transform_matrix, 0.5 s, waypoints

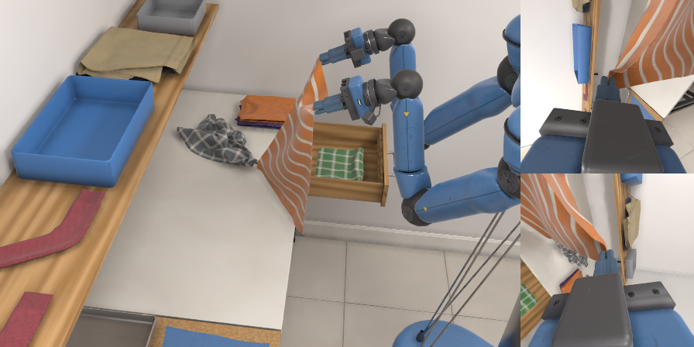R 595 -268 1240, 89 21 -40, 39 9 91, 2. L 554 -9 1239, 91 8 -41, -41 -4 -91, 2. Base. Camera 326 1338 2083, 21 -76 -62, -96 -28 2
right matrix: -0.229 0.394 0.890 0.595 0.973 0.092 0.210 -0.268 0.001 0.914 -0.405 1.240; gripper: 0.002
left matrix: 0.091 -0.409 0.908 0.554 -0.996 -0.041 0.082 -0.009 0.003 -0.912 -0.411 1.239; gripper: 0.002
base: 0.000 0.000 0.000

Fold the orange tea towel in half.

right matrix: -0.216 0.388 0.896 0.606 0.976 0.089 0.197 -0.302 -0.004 0.917 -0.398 1.240; gripper: 0.000
left matrix: 0.079 -0.405 0.911 0.568 -0.997 -0.034 0.072 -0.043 0.002 -0.914 -0.406 1.239; gripper: 0.000
base: -0.015 0.028 0.009
